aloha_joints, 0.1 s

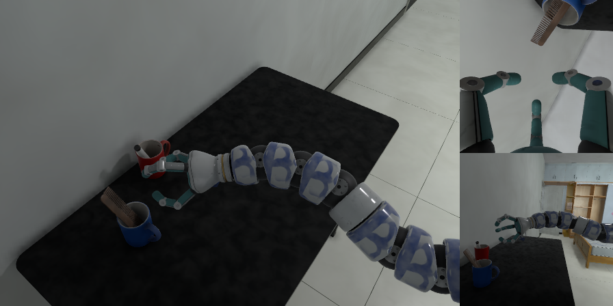R joints -28 4 -18 24 23 -18 -141, 566 466 236, 31 92 -23, -93 34 12, 56, tips 0 -36 137, 32 18 138, -31 18 137. Torso joints 644. Camera 49 470 833, 65 -23 -72, -32 -95 1
[-0.495, 0.073, -0.311, 0.419, 0.405, -0.322, -2.460, 0.40, 0.000, -0.036, 0.137, 0.032, 0.018, 0.138, -0.031, 0.018, 0.137, 0.644]

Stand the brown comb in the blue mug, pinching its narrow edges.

[-0.494, 0.072, -0.311, 0.420, 0.410, -0.323, -2.462, 0.40, 0.000, -0.036, 0.137, 0.032, 0.018, 0.138, -0.031, 0.018, 0.137, 0.644]
